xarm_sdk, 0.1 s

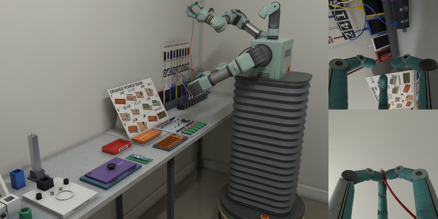R 560 32 704, 91 0 42, 42 0 -91, 10, tips 0 -9 132, 14 5 132, -13 6 132. L 501 34 215, 87 0 -49, -47 -31 -83, 36, tips 0 26 133, 22 -12 132, -23 -13 133. Base. Camera -471 1923 679, 52 -80 -29, -84 -54 0
right.set_servo_cartesian([560.1, 32.4, 704.4, -65.1, 0.0, -89.9])
right.set_gripper_position(58)
right.move_thumb(0.0, -9.3, 131.6)
right.move_index(13.6, 5.3, 132.4)
right.move_middle(-13.5, 5.7, 132.3)
left.set_servo_cartesian([501.0, 33.7, 215.0, -120.6, -15.5, -81.1])
left.set_gripper_position(214)
left.move_thumb(0.0, 26.4, 133.0)
left.move_index(22.1, -12.3, 132.5)
left.move_middle(-22.6, -12.5, 132.8)
base.move(0.0, 0.0, 0.0)

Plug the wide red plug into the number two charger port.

right.set_servo_cartesian([560.9, 31.9, 704.0, -65.1, -0.1, -89.9])
right.set_gripper_position(0)
right.move_thumb(0.0, 2.8, 123.4)
right.move_index(-10.4, -6.5, 110.0)
right.move_middle(11.0, -6.1, 108.8)
left.set_servo_cartesian([491.4, 32.4, 231.1, -129.1, -3.8, -87.1])
left.set_gripper_position(213)
left.move_index(22.1, -13.3, 132.5)
left.move_middle(-22.5, -12.4, 132.9)
base.move(-0.1, 0.2, 0.0)
